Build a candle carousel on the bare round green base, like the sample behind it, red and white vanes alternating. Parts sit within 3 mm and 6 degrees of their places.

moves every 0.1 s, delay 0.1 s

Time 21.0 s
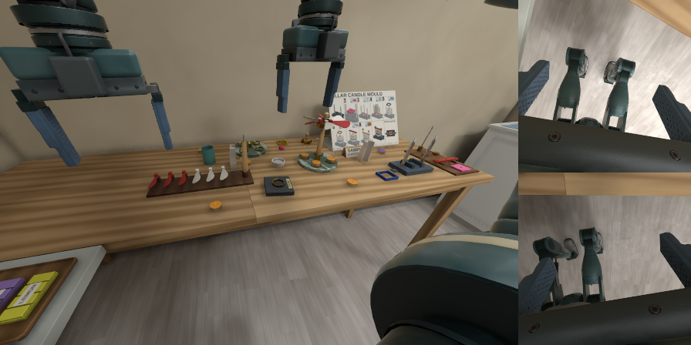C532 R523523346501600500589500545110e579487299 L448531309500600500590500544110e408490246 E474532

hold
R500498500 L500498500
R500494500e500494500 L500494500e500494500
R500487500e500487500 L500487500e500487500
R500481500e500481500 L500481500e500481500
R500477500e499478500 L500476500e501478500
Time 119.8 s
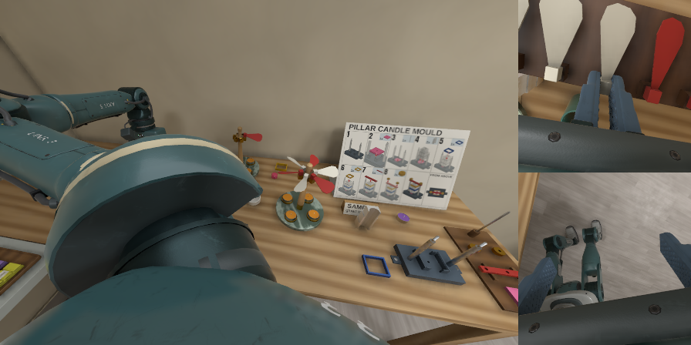C541 R619519209500600499549500413110e575483152 L407598370501599485402504517011e402530304 E561541

L493502495
L497500498499499500500
Le499504499
L500499500500500500500
hold
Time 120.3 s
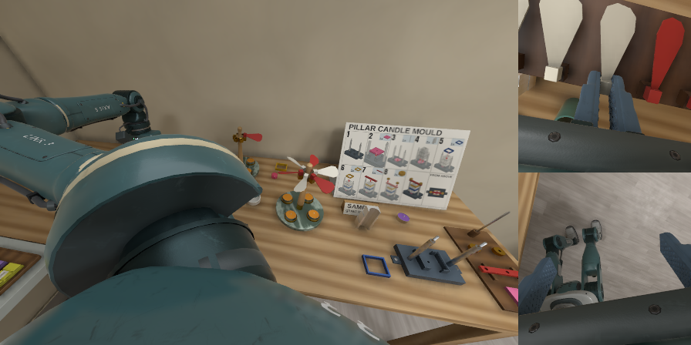C541 R619519209500600499549500413110e575483152 L405599368501599484401504516011e402531303 E561541

hold
hold
L501503500
L501509500
L500516500498500500500
L500522500496500500500
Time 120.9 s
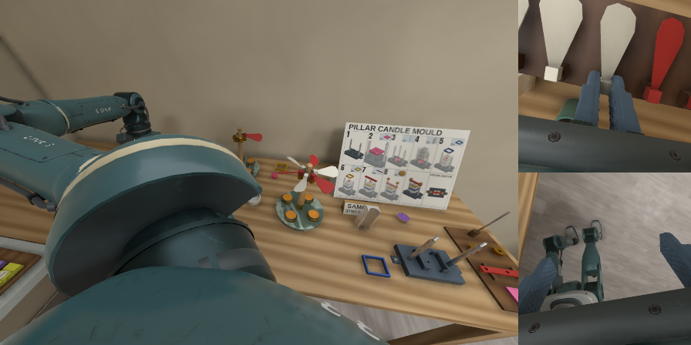C541 R619519209500600499549500413110e575483152 L405601368501599485401504516011e402532304 E561541

L501526500496500500500e503512513
L501529500496500500500e503515512
L500529500495500500500
L500529500495499500500
L501527500496499500500
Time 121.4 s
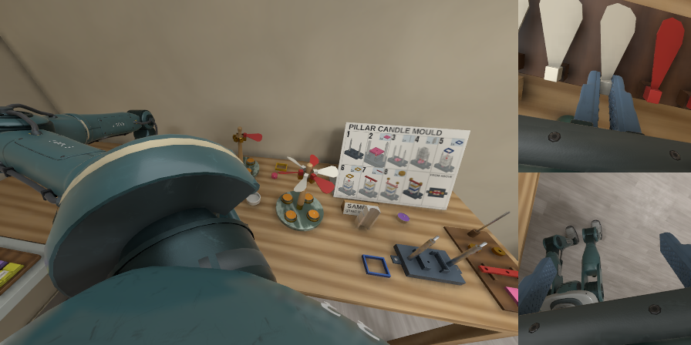C541 R619519209500600499549500413110e575483152 L405618368501597476401505515011e404538311 E561541

L501525500
L500522500
L500519500499500500500
L500513500
L500509500e501508500
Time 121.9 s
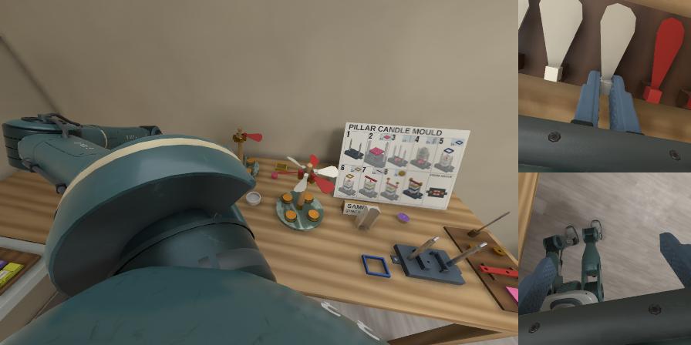C541 R619519209500600499549500413110e575483152 L405629369501597474401505515011e406543315 E561541

L500505500e500507499
L500504499e501503502
L500503499e501501502
L501503500
hold
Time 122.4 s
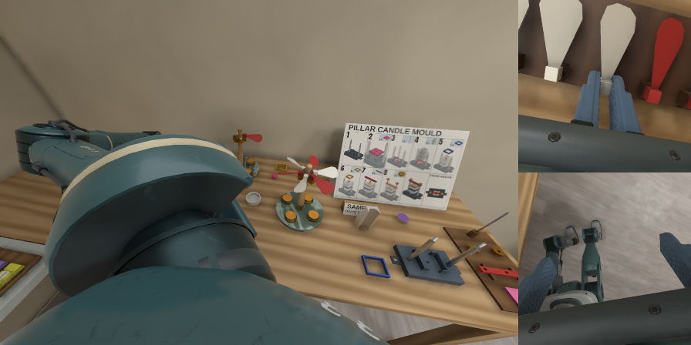C541 R619520209500600499549500413110e575483152 L405632369501597474401505515011e406545316 E561541

hold
hold
L500499500
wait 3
L500500500500500500515
hold
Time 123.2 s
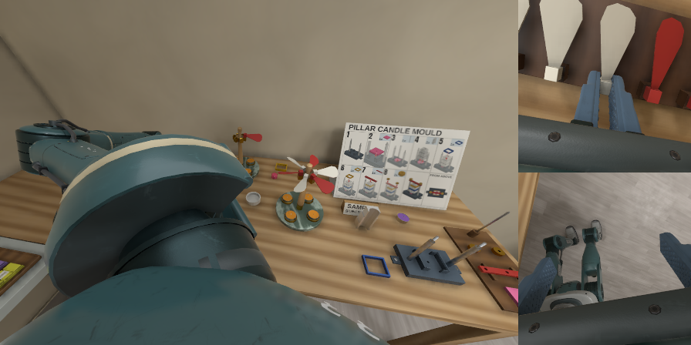C541 R619520209500600499549500413110e575483152 L405632369501597474401505515014e406545316 E561541

hold
hold
L500499500
L500494500502500500500
L500489500506500500506
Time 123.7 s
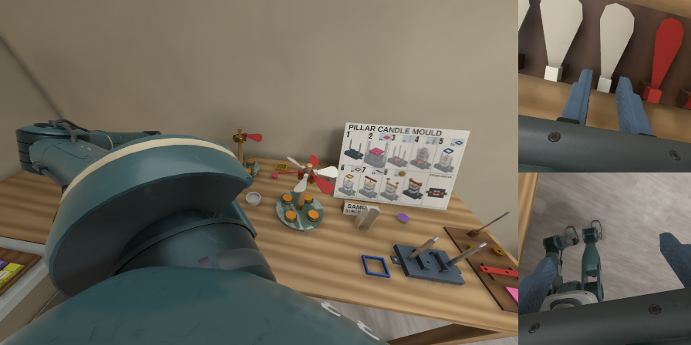C541 R619520209500600499549500413110e575483152 L405631369501597475401505515026e406545315 E561541

L499487499512499500500
L499486499516498501500
L500488498515498501500
L500491498511498501500
L499494498507499500500
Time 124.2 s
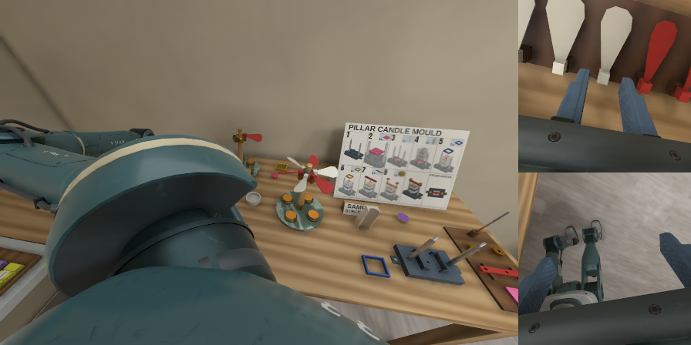C541 R619520209500600499549500413110e575483152 L405624368500600499401500513032e400539301 E561541

L500496499
L500498499
Le499504497
hold
hold
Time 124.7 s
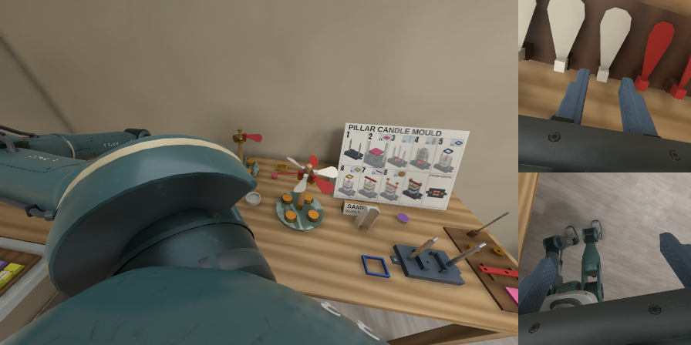C541 R619520209500600499549500413110e575484151 L405624367500600500401500513032e400541298 E561541

L500501500
hold
hold
L501500500
hold
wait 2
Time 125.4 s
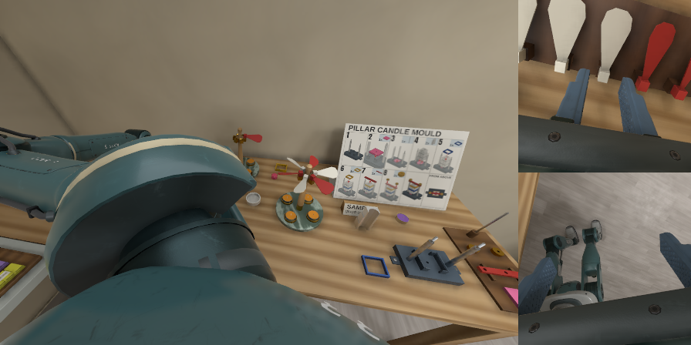C541 R619520209500600499549500413110e575484151 L405624367500600500401500513032e400541298 E561541

L500510501
L500519501500500500490
L500519500
L500513500
L500506500
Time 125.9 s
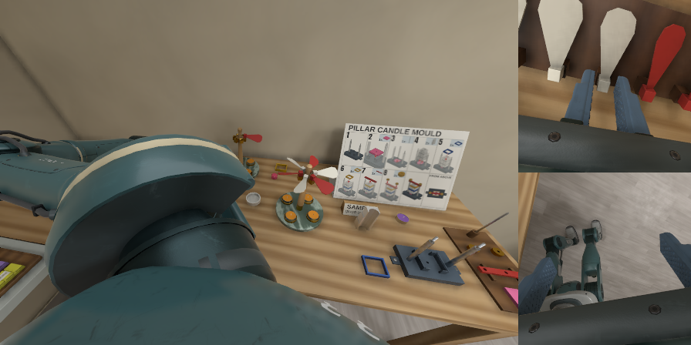C541 R619520209500600499549500413110e575484151 L405631368500600500401500513022e400543300 E561541

L500502500
hold
L500500500500500500485
hold
hold
hold
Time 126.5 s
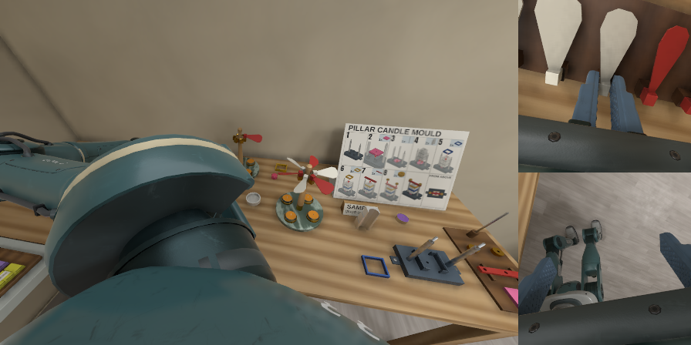C541 R619520209500600499549500413110e575484151 L405632368500600500401500513012e400544300 E561541

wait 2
L500499500
L500495500
L500489500
L500486500
L500486500
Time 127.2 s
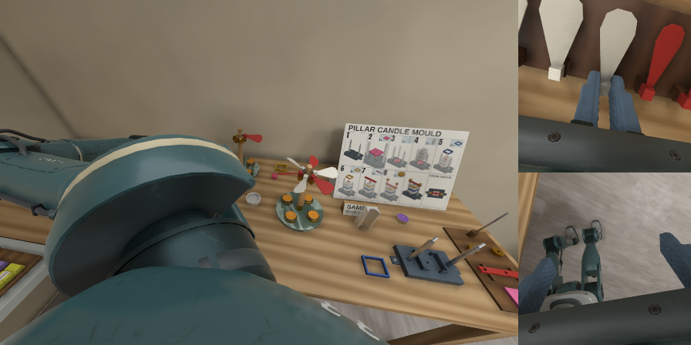C541 R619520209500600499549500413110e575484151 L405628368500600500401500513011e400542300 E561541

L500491500
hold
hold
hold
L504492503
L510483507500503500500e501495503
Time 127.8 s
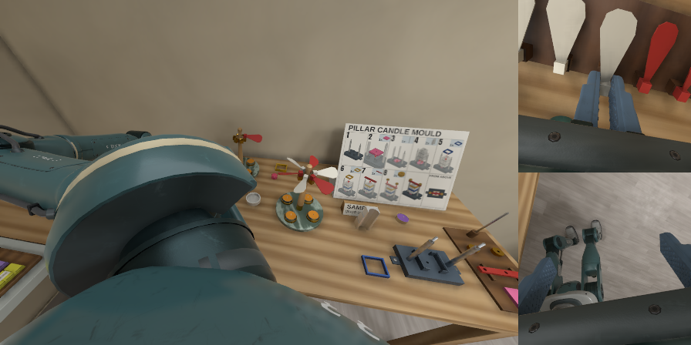C541 R619520209500600499549500413110e575484151 L405626368500600500401500513011e400540299 E561541

L522473516499511500500e504493513
L534467525499519501500e508490524
L543464532498529501500e512492533
L546465534497537501500
L547466536497541502500
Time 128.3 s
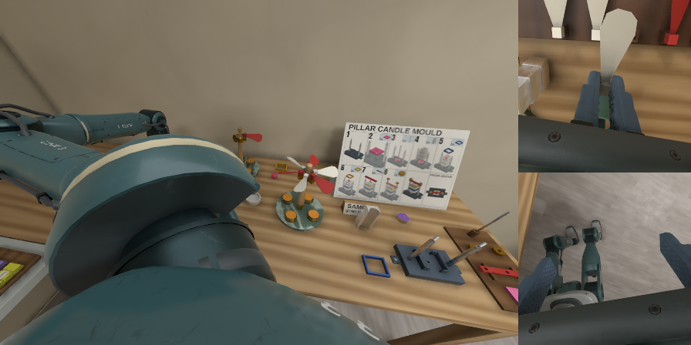C541 R619519209500600499549500413110e575483152 L421609379499600498410500545011e405535312 E561541

L548468536497541503500
L549469537498541503500e528501543
L549470537498542503500e532506543
L549470538499541503500e536507541
L549472538499540503500e542509542
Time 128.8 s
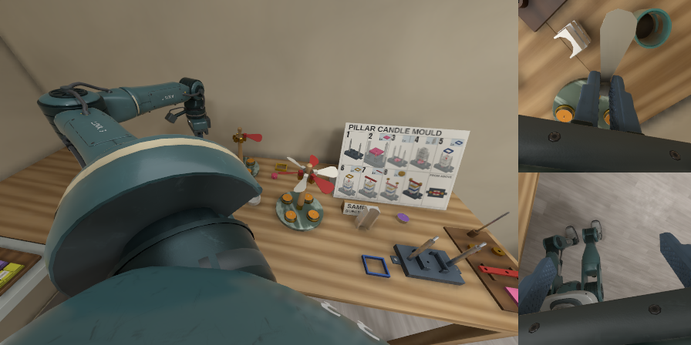C541 R619520209500600499549500413110e575484152 L446593399491600496465500594011e420536335 E561541

L546476536500533503500
L543481533500525502500
L532490525500515502500
L521498516501507501500
L510503508501502500500
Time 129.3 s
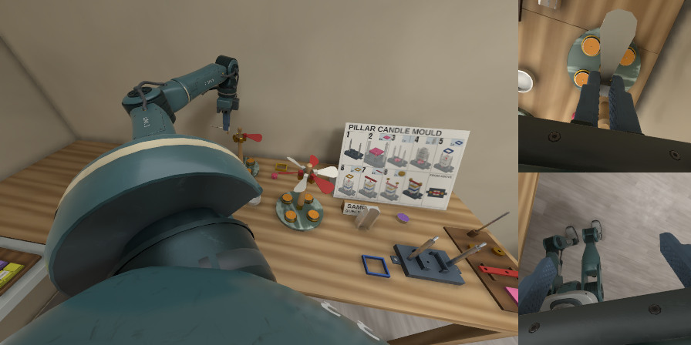C541 R619520209500600499549500413110e575483152 L468583415486599501511501599011e440540349 E561541

L504505503
L500504501
hold
hold
hold
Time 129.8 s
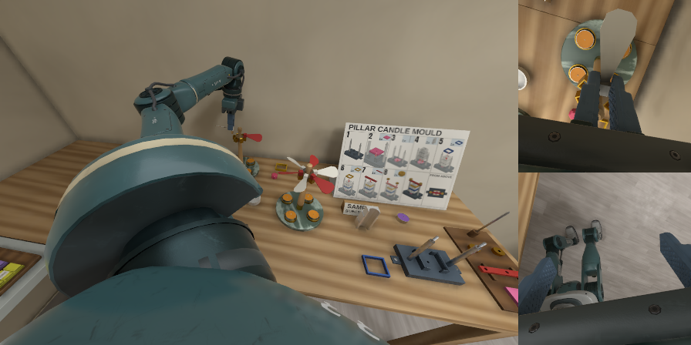C541 R619520209500600499549500413110e575483152 L469585416487599501511501599011e441540350 E561541

hold
L505503500500500499500
L509507499500499498500
L507511499500499498500
L501512500500500498500
L497511500500500496500
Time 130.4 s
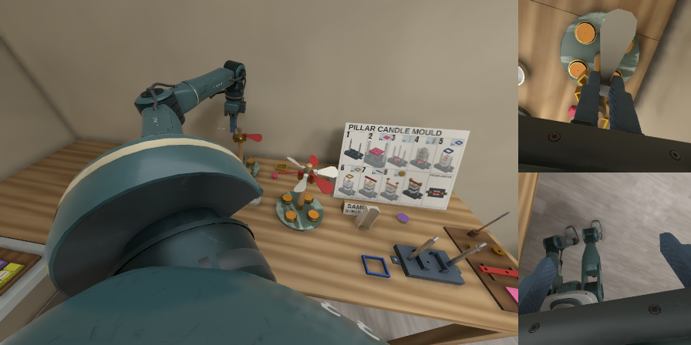C541 R619520209500600499549500413110e575483152 L471589416489599501511500599011e441540350 E561541

L496509500499500494500
L496506500499501492500
L496503501499501491500
L497501501499500493500
L498500501500500496500
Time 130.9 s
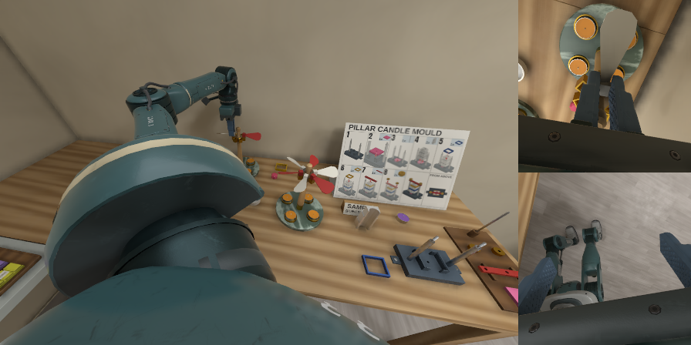C541 R619520209500600499549500413110e575483152 L469592416502600499511500599011e437540348 E561541

hold
L500499500500500499500
hold
hold
L500500500
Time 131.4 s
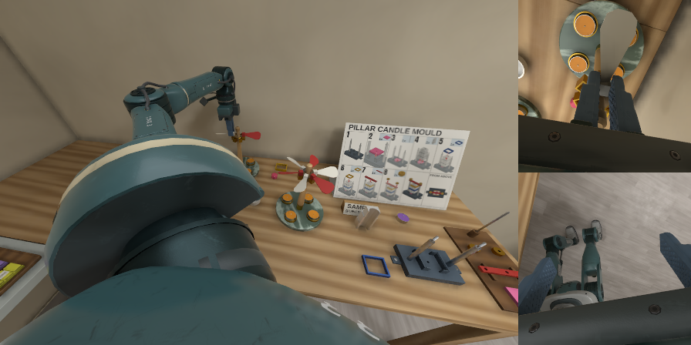C541 R619520209500600499549500413110e575483152 L469592416504600500511500599011e437539347 E561541

hold
L500500500500500500510
L500500500500500500504
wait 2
L500495499
L499487499
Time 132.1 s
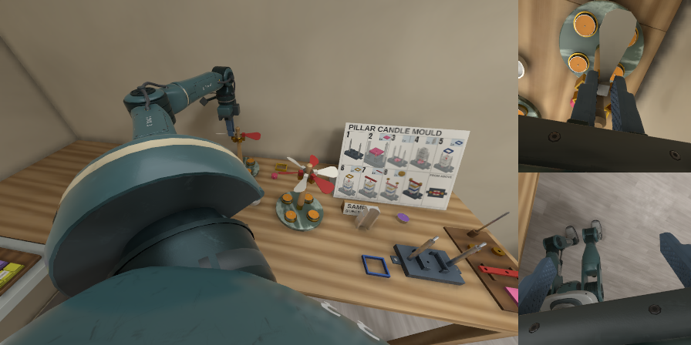C541 R619520209500600499549500413110e575483152 L469591416504600500511500599015e437539347 E561541

L496478498
L491472496500499500500
L481477490500495500517
L468491484500491501500
L456506479500485501500e465493475
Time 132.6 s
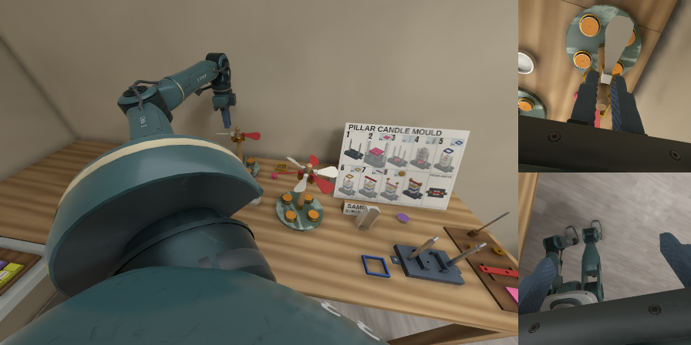C541 R619520209500600499549500413110e575483152 L463581413504600500507500600021e430537343 E561541

L449516475500477500500e461495468
L446522473499471500500
L446523472499469501500
L446523473499468501500
L445523473500468500500e475499465
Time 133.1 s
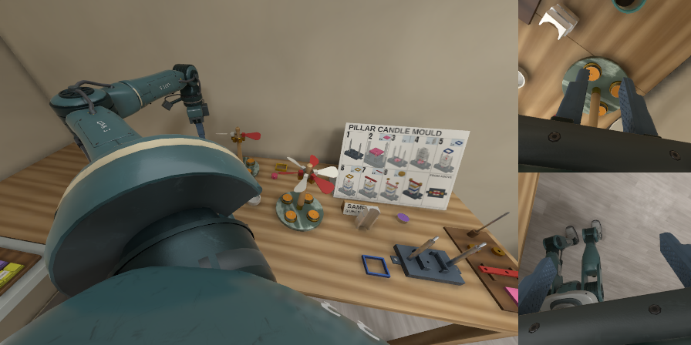C541 R619520209500600499549500413110e575483152 L437590400502600501462500592032e413534325 E561541

L445524473500468500500e478503466
L446525473499468501500e482505468
L447526473499468501500
L447526474499469501500
L447527474499469500500
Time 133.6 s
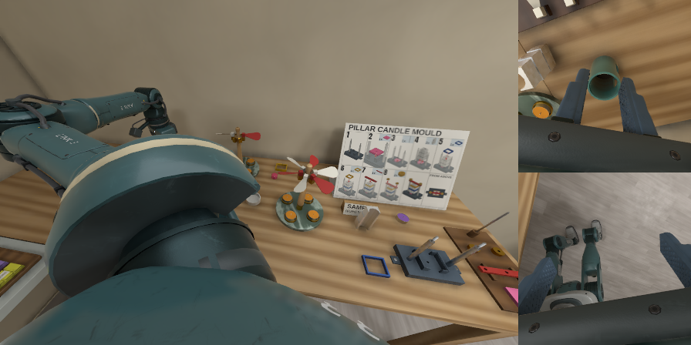C541 R619520209500600499549500413110e575483152 L408603386501600501417500556032e404536310 E561541

L448529474499470500500e492512481
L452530475499475500500
L459530479499483501500
L470527485500490501500
L482520491500495501500
